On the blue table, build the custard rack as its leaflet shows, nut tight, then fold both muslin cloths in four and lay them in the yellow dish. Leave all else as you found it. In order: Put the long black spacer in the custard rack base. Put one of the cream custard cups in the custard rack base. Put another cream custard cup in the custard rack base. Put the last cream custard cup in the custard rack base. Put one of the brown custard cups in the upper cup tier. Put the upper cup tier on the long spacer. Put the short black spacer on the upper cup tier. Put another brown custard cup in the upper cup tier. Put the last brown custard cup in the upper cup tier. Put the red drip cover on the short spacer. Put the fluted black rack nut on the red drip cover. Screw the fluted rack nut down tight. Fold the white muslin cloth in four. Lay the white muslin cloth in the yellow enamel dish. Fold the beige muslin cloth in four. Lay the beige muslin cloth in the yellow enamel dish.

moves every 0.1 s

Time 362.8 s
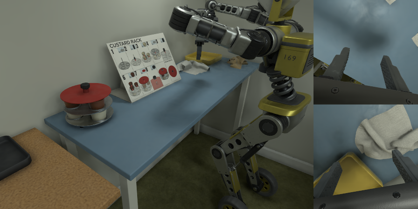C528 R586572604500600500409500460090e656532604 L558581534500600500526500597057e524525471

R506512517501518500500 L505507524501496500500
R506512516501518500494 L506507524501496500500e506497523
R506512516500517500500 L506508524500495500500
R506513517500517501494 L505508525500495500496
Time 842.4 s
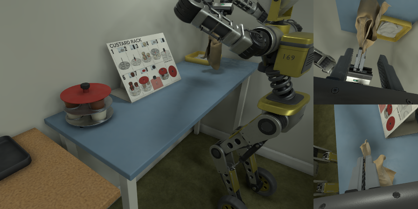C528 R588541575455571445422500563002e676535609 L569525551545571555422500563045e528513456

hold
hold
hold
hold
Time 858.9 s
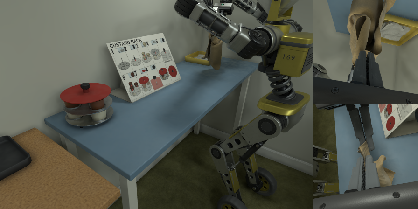C528 R588541575455571445423500563003e676535609 L583545571544571555422500563002e529511474

L497504497
L496504497
L497505496
L497505496
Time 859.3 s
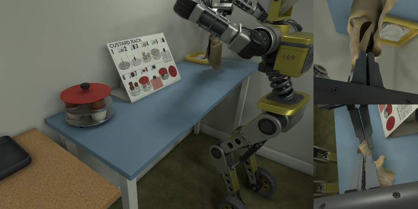C528 R588541575455571445423500563003e676535609 L582546569544570555422500563002e528512473

L497505496
L496505496
L496505496
L497505496
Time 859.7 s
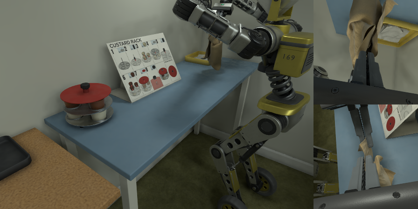C528 R588541575455571445422500563003e676535609 L580548568544570555422500563002e528514471

L498504497499500500500
L498503498
hold
R501499501 L499501499
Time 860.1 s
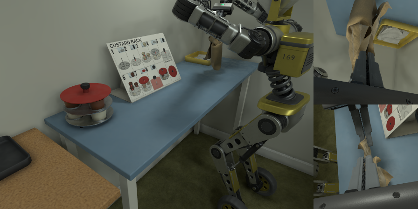C528 R588541575455571445422500563002e676535609 L580549567545571555422500563002e527514471

R501499501
hold
hold
hold
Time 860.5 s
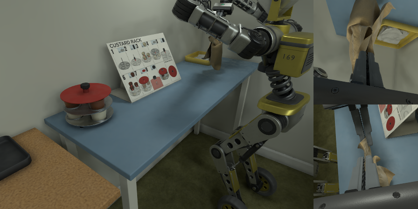C528 R588541575455571445423500563002e676535609 L580549567545571555422500563002e527514471

hold
hold
hold
hold
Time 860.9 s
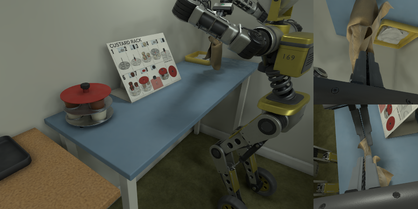C528 R588541575455571445423500563002e676535609 L580549567545571555422500563002e527514471

hold
hold
hold
hold
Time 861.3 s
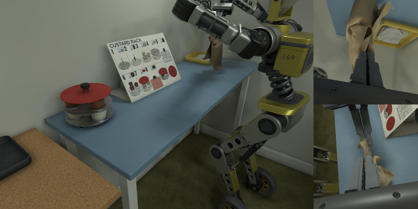C528 R588541575455571445423500563002e676535609 L580549567545571555422500563002e527514471

hold
hold
hold
hold
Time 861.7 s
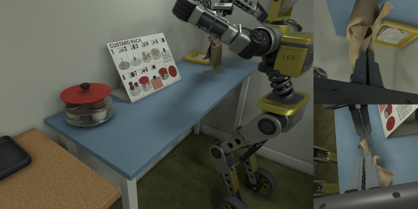C528 R588541575455571445423500563002e676535609 L580549567545571555422500563002e527514471

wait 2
L499500499
L498501498
L497502497
L497503497
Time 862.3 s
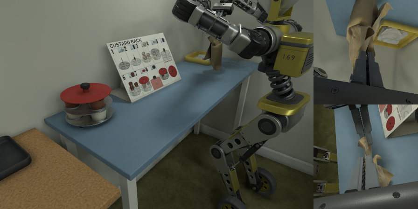C528 R588541575455571445423500563002e676535609 L579549566544571555422500563002e527515470

L497503497
L497503497
L497503496
L497503496
